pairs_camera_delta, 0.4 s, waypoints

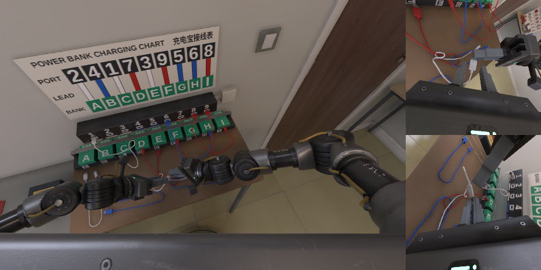R -114 145 697, -84 15 52, -47 -67 -57, 3. L -152 163 665, 65 1 76, 76 3 -65, 31. Base. Head 0 56. Camera 771, 0 -56 -83

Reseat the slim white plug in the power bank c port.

R: position x=+0 y=+0 z=+0 grip=-3 | L: position x=+12 y=+1 z=+12 rotation rx=+0.4 ry=-0.6 rz=-0.1 | base forward=+0 left=+0 turn_left=+0.0
